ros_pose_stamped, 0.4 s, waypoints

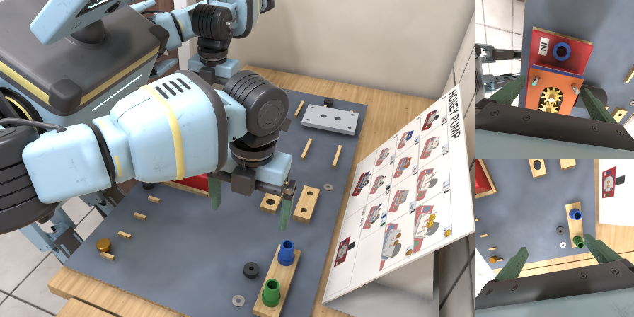R 533 -157 155, 0 0 -100, 100 2 0, 110. L 310 174 128, 0 0 -100, 100 2 0, 110. Base. Camera 685 -585 626, -30 73 -62, 92 39 1
right_pose: {position: {x: 0.5328, y: -0.1571, z: 0.1549}, orientation: {x: -0.700, y: -0.714, z: 0.002, w: 0.001}}
right_gripper: {position: 0.1100}
left_pose: {position: {x: 0.3105, y: 0.1737, z: 0.1278}, orientation: {x: -0.701, y: -0.713, z: -0.001, w: 0.001}}
left_gripper: {position: 0.1100}
base: {forward: 0.0000, left: 0.0000, turn_left: 0.000}

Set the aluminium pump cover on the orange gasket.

right_pose: {position: {x: 0.5328, y: -0.1573, z: 0.1557}, orientation: {x: -0.703, y: -0.712, z: -0.004, w: 0.003}}
left_pose: {position: {x: 0.3371, y: 0.1946, z: 0.1642}, orientation: {x: -0.757, y: -0.653, z: -0.002, w: 0.000}}
base: {forward: -0.0004, left: -0.0004, turn_left: 0.000}
